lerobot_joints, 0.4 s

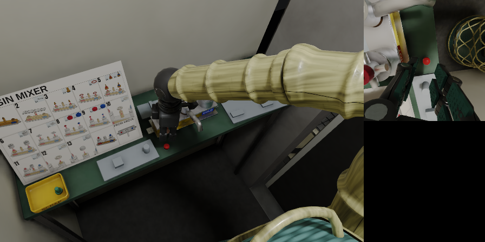R joints 166 -2 29 119 -7 -48 138, 552 16 103, 1 0 -100, -97 26 -1, 32. Torso joints 465. Base. Camera 147 155 832, 50 -22 -84, -29 -95 8
{"j1.pos": 165.8, "j2.pos": -1.8, "j3.pos": 28.8, "j4.pos": 118.8, "j5.pos": -7.4, "j6.pos": -47.9, "j7.pos": 138.2, "grip.pos": 28, "t1.pos": 464.9, "forward.pos": 0.0, "left.pos": 0.0, "turn_left.pos": 0.0}

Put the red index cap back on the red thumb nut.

{"j1.pos": 159.3, "j2.pos": 0.8, "j3.pos": 31.4, "j4.pos": 122.0, "j5.pos": -16.7, "j6.pos": -41.4, "j7.pos": 123.8, "grip.pos": 28, "t1.pos": 465.1, "forward.pos": -0.1, "left.pos": 0.0, "turn_left.pos": 0.0}
